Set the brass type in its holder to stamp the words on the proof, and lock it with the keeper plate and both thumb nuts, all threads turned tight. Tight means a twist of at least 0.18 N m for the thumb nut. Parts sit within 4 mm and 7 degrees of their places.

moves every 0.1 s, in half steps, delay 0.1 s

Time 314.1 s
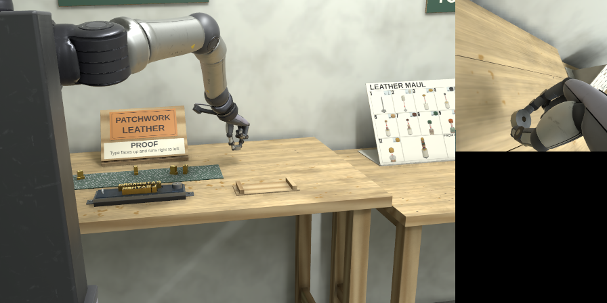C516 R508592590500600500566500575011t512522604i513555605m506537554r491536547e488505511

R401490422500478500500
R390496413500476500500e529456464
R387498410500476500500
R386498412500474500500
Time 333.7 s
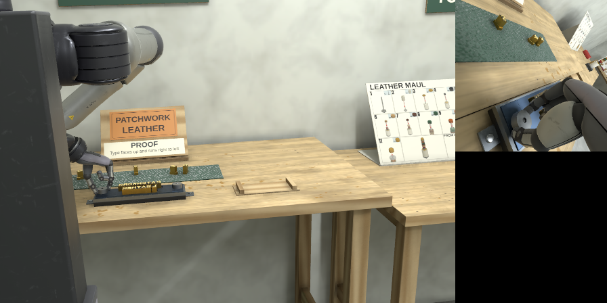C516 R421599522505600503589494545011t511522604i513554605m505537556r491534551e454511524

R497498500498640499500t505516495m500500498
R499498502498640499500
R499498502500638500500m500501498r500501498
R499498502501638498500e547532487
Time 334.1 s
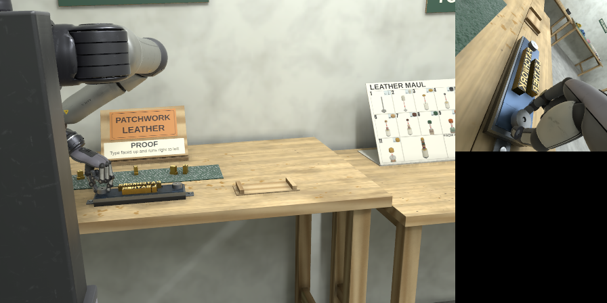C516 R421599521506600497595494470011t512522604i513554605m505537554r491534549e456518523

R499498502501638498500
R502498501500640500500
R502498501500640500500t502515496r500501499
R502498501500640500500
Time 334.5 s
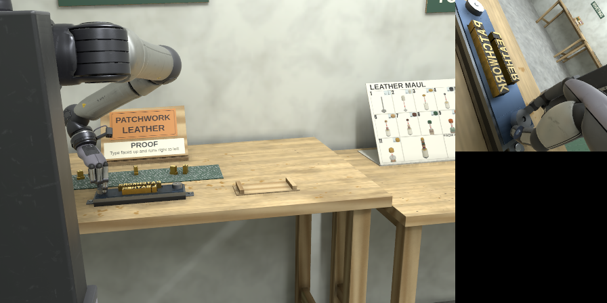C516 R421599521503600494548493413011t513522604i513554605m505538552r491535548e464523521

R502498501500638500500
R503498500500638500500
R503498500500640500500
R503498500500640500500e606498427
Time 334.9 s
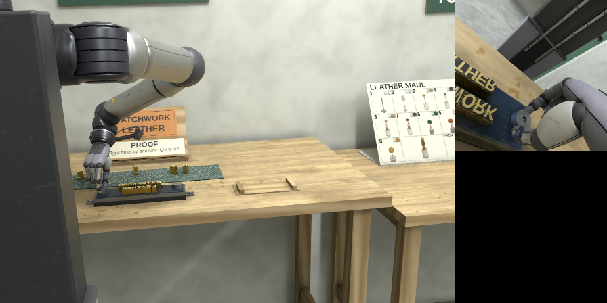C516 R421599521498600494474493404011t512522604i513554605m505538552r491536547e479524515

R501498498500640500500
R501498498501640498500
R501500498501636498500
R501498498502620501500
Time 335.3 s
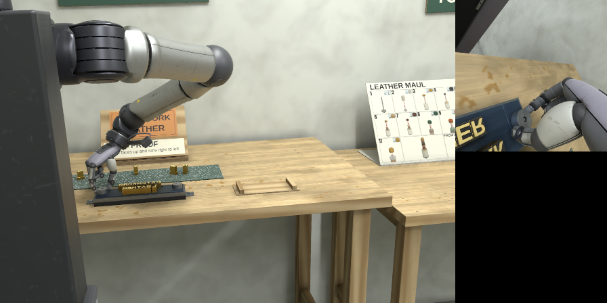C516 R421599521495600497414494449011t512523604i512555605m505538552r491536547e495523504

R500498497502596501500
R500498497502562504500
hold
hold
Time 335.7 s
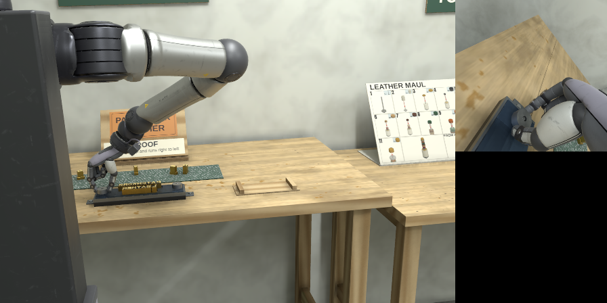C516 R421599522494600499400494498011t512523604i512556605m505538552r491536547e503519496

hold
hold
R500498497501500498500
hold
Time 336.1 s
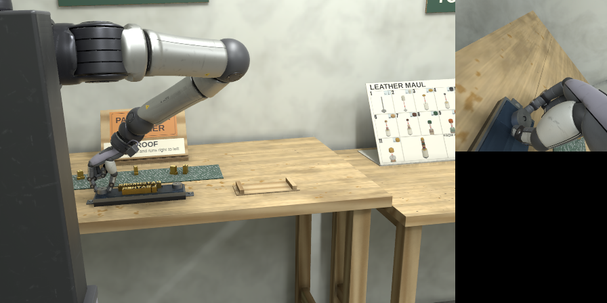C516 R421599522493600500400493501011t512523604i512556605m505538552r491536547e503519495

hold
hold
hold
R500498497500488500500t502507498i501491498
R500498497500470500500t500499500i500499500
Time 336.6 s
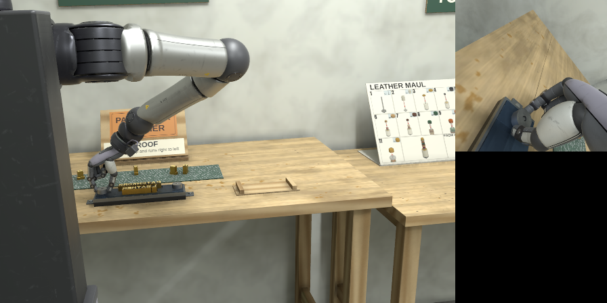C516 R421599521493600500400493501011t512523604i512556606m505538552r491536547e503519495

R500498497501432498500t500498500i500501500e480516525
R498498499502396501500t500497500i500502500
R497496500502370501500t500496500i500502499
R496496502499358502500t500498500
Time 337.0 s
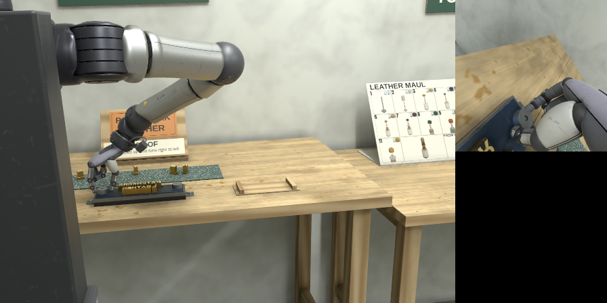C516 R421599521495600498407495464015t512521604i512560606m505538552r491536547e500521498

R494494501499356502500t500499500
R496496499499354502500i500501500m500500502r500499501
R496496499499354502500m500499504r500499503
R498498499500354500500t500499500m500500505r500498505e393504558
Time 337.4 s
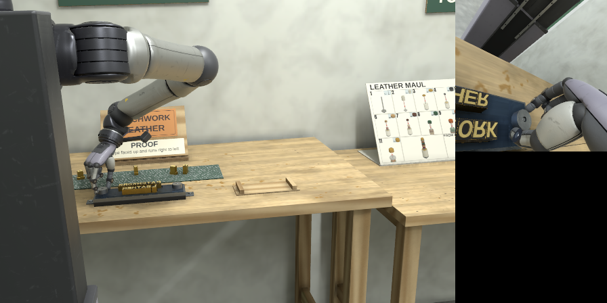C516 R421599521497600494461494408017t512519604i512560605m505538554r491536547e486523511

R498498499498354499500m500500505r500498505
R497498500501356498500m500500505r500499505
R497498500501356498500m500500502
R497498500501356498500m500500502r500500502
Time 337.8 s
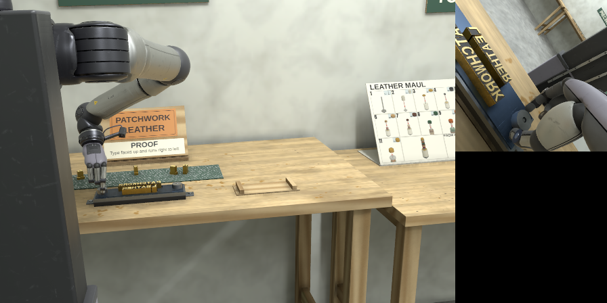C516 R421599521502600494539494408018t512519604i512561605m505537560r491534554e470523519

R498498499500354497500r500500501e436482518
R497498497500354497500
R497498497500356500500m500500501
R497498497500356500500
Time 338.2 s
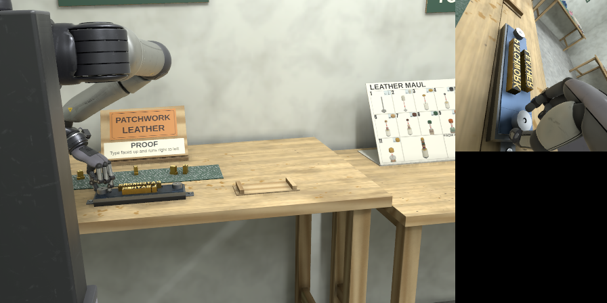C516 R421599522506600498594494465018t512519604i512561605m506537561r491534555e458520523

R497498497500356500500
R500498497501356498500m500500501
R498498496501356498500e500448503
R500498497500356500500
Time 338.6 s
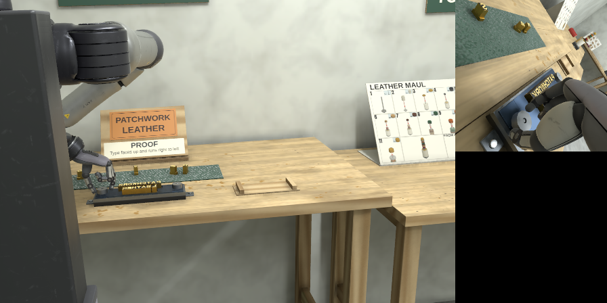C516 R421599522506600503590493543018t512519604i512561605m506537562r491534555e454513524

R498498496498356499500
R498498496500358500500
R498498496500376500500
R498498496500402500500
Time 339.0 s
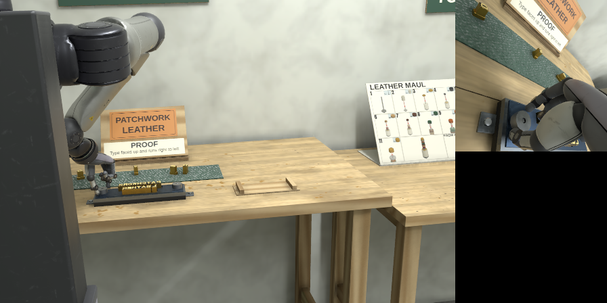C516 R421599522502600506532493595018t512518604i512561605m506537562r491534555e456504523

R498498496500438500500
hold
R498500499500488500500
hold
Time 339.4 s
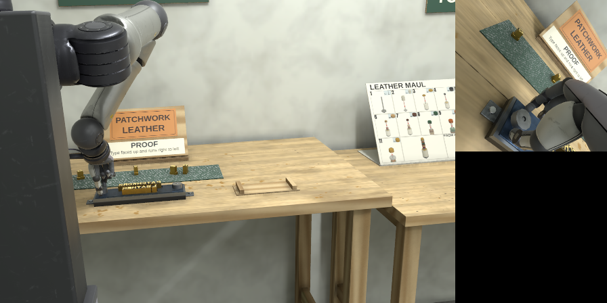C516 R421599521500600506497494600018t512518604i512561605m506537562r491534555e458497522

hold
hold
Rt500504500i500495500
R497498500500502500500
R497498500500506500500i500495500
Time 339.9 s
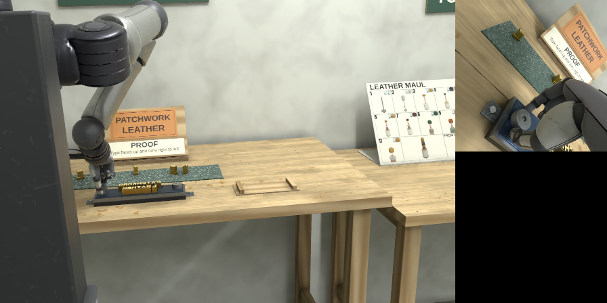C516 R421599521500600506496494600015t512520604i512559605m506537562r491534555e458497522

R497498500500514500500t500501500i501495500e502510501
R498500499501534498500t501502500i501497499
R498500499501556498500t501508499i501492498m500500498r500500499
R498500499500586500500t502514496i502487496m500500497r500500497
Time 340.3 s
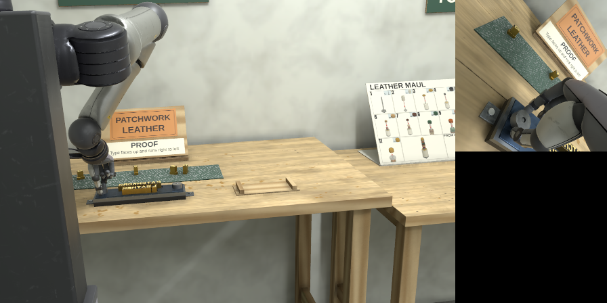C516 R421599522501600507507493600013t512521604i513555605m506537562r491534555e458498522

R497498500500612500500t502515496i502486496
R497498500500628500500t503516496i502485496m500500497
R497498500500636500500i502486496r500500498e489564504
R497498500500638500500t504517495m500500497r500500498
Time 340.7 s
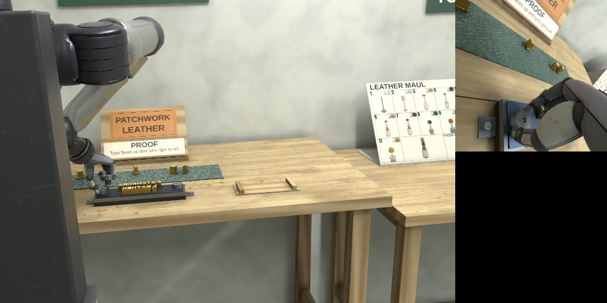C516 R421599522504600505562494578011t511521604i513554605m506537558r491534552e455506524

R497500500500638500500r500500498
R498500499498638499500e498536499
R499500502500640500500t504516496m500500498r500501498
R499498502501640498500
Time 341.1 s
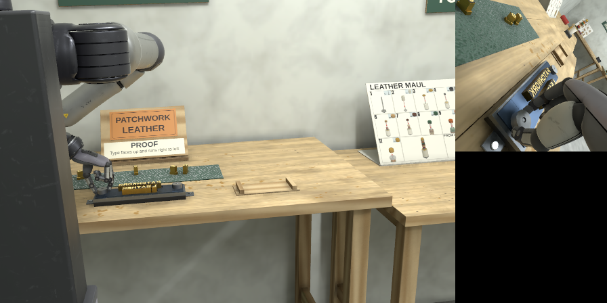C516 R421599521506600500599494514011t512522604i513554605m506537556r491534550e454515524

R499498502501640498500
R499500502500638500500m500500498r500501498
R500500503500638500500
R502500501500638500500
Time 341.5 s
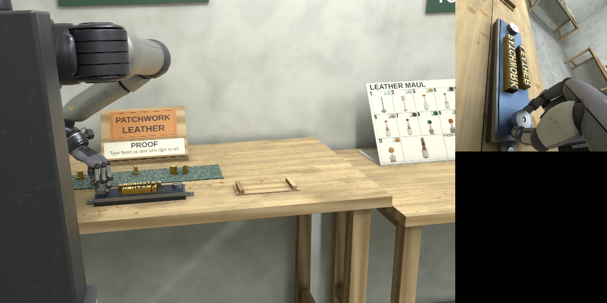C516 R421599521505600496580493441011t512522604i513555606m506537554r491535548e458519523

R502500501500640500500
R502500501500640500500
R502500501500640500500
R503500500500640500500
